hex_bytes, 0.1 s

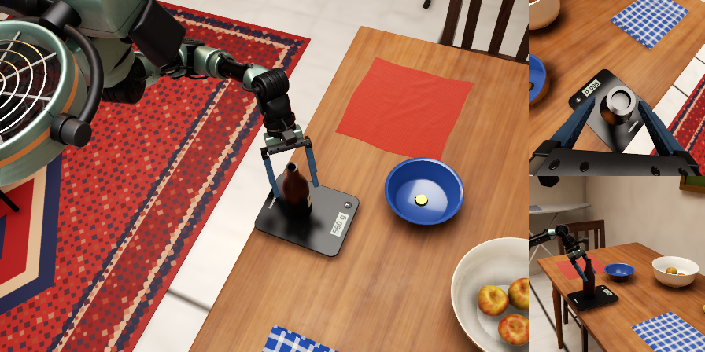R -83 1068 604, 12 84 -53, -98 0 -22, 80. Camera 1957, -12 85 51, 99 14 0

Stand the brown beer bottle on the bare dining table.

7D47FD84080080080000A
